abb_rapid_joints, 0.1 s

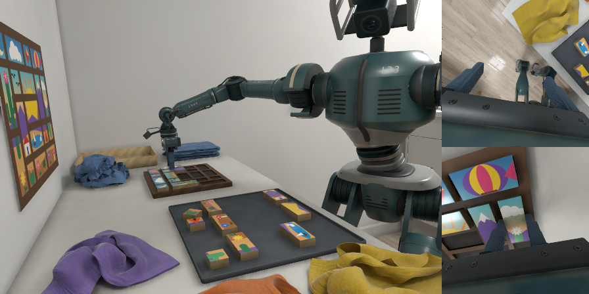R joints 64 102 -85 68 -77 72 -6, 238 -717 34, 1 0 -100, -49 -87 0, 36. L joints 135 58 -110 106 -62 102 -133, 394 283 295, 0 0 -100, 0 -100 0, 110. Torso joints 332. Base. Camera 1042 314 338, -72 -67 -18, -67 74 -6
T_ROB_R: MoveAbsJ [63.5,101.6,-85.0,68.4,-76.8,72.3,-5.7], vmax, fine, tool0;
T_ROB_R: g_MoveTo 36.0;
T_ROB_L: MoveAbsJ [135.3,58.1,-109.7,105.9,-62.5,102.4,-133.2], vmax, fine, tool0;
T_ROB_L: g_MoveTo 110.0;
Set_torso [331.7];
Set_base [0.0,0.0,0.0];

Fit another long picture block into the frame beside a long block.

T_ROB_R: MoveAbsJ [63.5,101.2,-85.1,67.6,-76.2,72.6,-6.2], vmax, fine, tool0;
T_ROB_R: g_MoveTo 51.0;
Set_base [-0.2,0.0,0.0];
